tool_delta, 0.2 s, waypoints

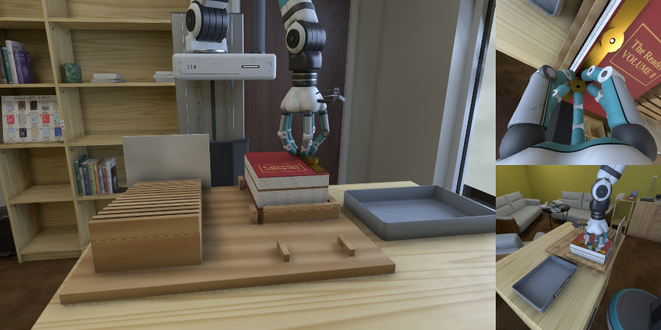R 131 169 771, 0 100 0, -97 0 25, 29, tips 0 -22 147, 21 -7 147, 14 19 147, -13 18 147, -22 -7 147. Base. Camera 303, 0 26 96, 100 1 0

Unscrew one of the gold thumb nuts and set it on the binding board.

R500500500500500534490t500506500i494502500m496495500r503496500l506502500 B500500500
